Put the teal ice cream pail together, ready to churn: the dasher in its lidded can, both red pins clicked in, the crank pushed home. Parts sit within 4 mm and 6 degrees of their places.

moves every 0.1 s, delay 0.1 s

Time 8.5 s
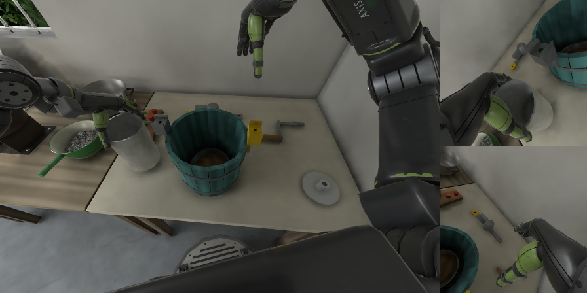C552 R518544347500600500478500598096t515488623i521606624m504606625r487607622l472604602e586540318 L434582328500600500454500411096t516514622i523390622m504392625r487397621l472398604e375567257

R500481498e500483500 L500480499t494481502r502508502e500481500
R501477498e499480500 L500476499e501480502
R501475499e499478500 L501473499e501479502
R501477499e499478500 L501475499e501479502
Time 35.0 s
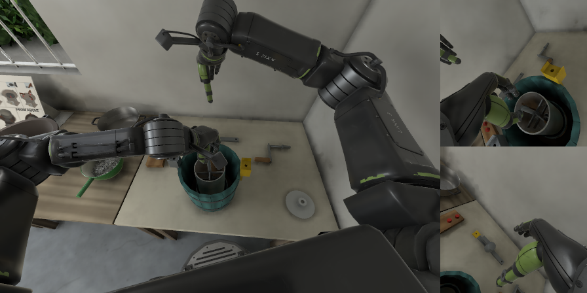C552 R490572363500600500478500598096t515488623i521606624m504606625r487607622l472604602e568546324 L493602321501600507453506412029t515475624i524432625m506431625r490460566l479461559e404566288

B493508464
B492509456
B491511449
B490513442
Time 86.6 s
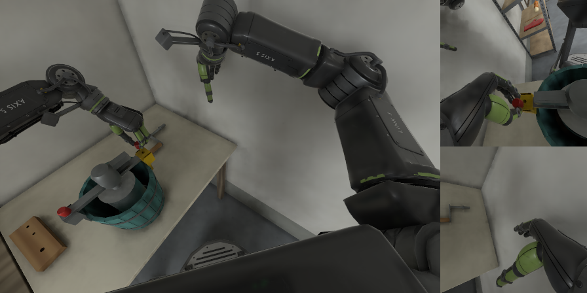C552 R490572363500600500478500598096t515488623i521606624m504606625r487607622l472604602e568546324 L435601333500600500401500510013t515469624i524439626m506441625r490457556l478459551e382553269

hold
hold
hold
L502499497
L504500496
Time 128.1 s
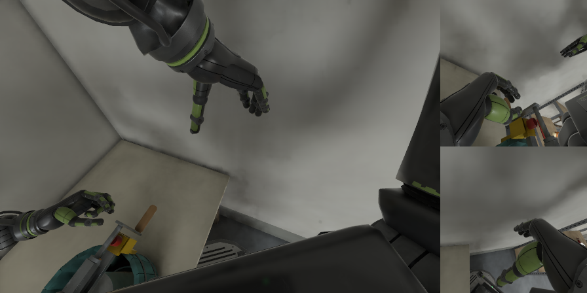C552 R502550305500600500584500554096t515488623i521606624m504606625r487607622l472604602e555490296 L428607279595509470470497405014t515468625i524439626m507438625r490459566l479461560e368557212

hold
L500496500t500511500i500489500m500489500
L498492500t500523500i500478500m500477500
L495484500t500528499i500472499m500476500
L493478501t500520499m500481499
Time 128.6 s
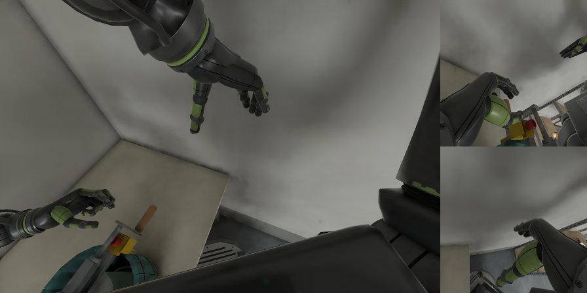C552 R502550305500600500584500554096t515488623i521606624m504606625r487607622l472604602e555490296 L427604279595509470470497404044t515482625i524424626m507423626r490459566l479461560e368556211

L492475502
L492476502i500497500
L494482502
L497488501
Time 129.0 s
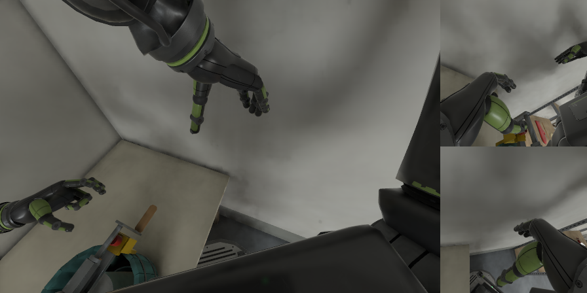C552 R502550305500600500584500554096t515488623i521606624m504606625r487607622l472604602e555490296 L422594280595509470471497404073t515497624i524409625m507410625r490459566l479461560e369554207

L499494500
hold
hold
hold
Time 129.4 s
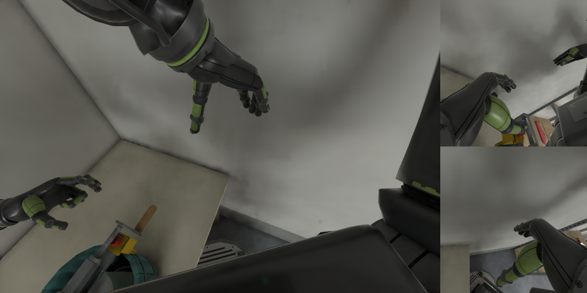C552 R502550305500600500584500554096t515488623i521606624m504606625r487607622l472604602e555490296 L422592281595509470471497404073t515497624i524409625m507409625r490459566l479461560e369553206

hold
hold
hold
hold
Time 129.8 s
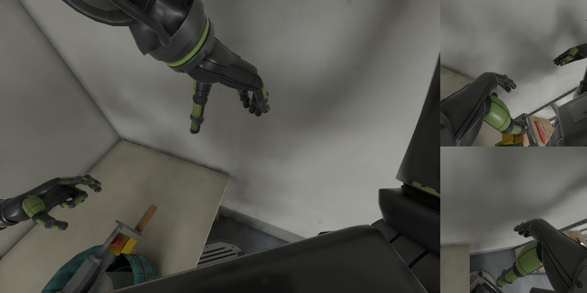C552 R502550305500600500584500554096t515488623i521606624m504606625r487607622l472604602e555490296 L422593281595509470471497404073t515497624i524409625m507409625r490459566l479461560e369553206

hold
hold
hold
hold
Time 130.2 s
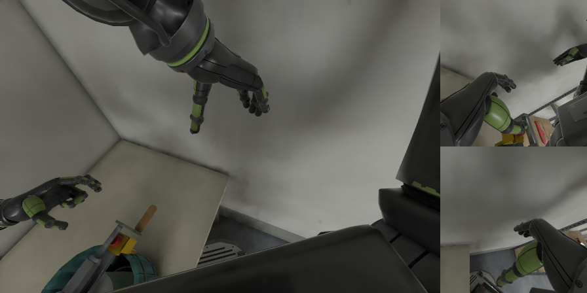C552 R502550305500600500584500554096t515488623i521606624m504606625r487607622l472604602e555490296 L422593281595509470471497404073t515497624i524409625m507409625r490459566l479461560e369553206

done
